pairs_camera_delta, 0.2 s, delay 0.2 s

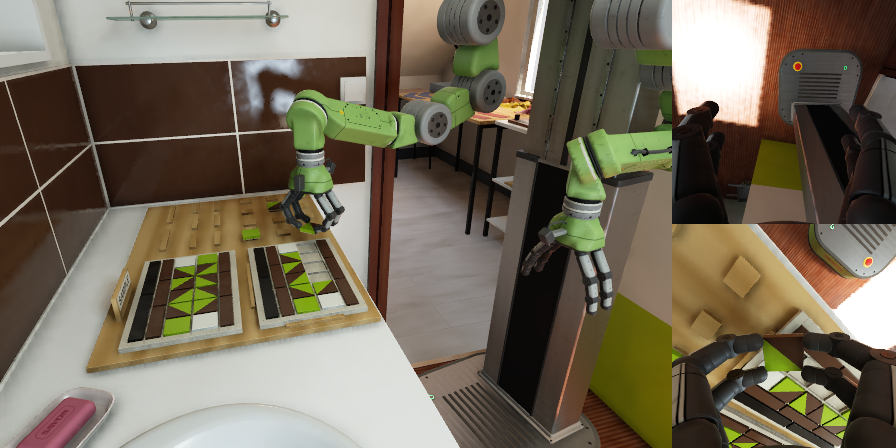R -53 10 959, 0 92 39, 87 19 -46, 34, tips 18 -26 130, 18 24 130, -18 25 130, -18 -25 130. L 437 117 819, 2 91 41, -41 -37 83, 126, tips 18 74 147, 18 -74 147, -18 -74 147, -18 74 147. Base. Camera 456, -2 -91 -41

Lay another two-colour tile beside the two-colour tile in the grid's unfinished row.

R: position x=+13 y=+41 z=-90 rotation rx=-1.3 ry=-26.4 rz=-9.7 grip=-15 thumb thumb_x=+0 thumb_y=+4 thumb_z=-1 index index_x=+0 index_y=-5 index_z=-2 middle middle_x=+0 middle_y=-5 middle_z=-2 ring ring_x=+0 ring_y=+6 ring_z=-2 | L: position x=+0 y=+0 z=+0 | base forward=+0 left=+0 turn_left=+0.0
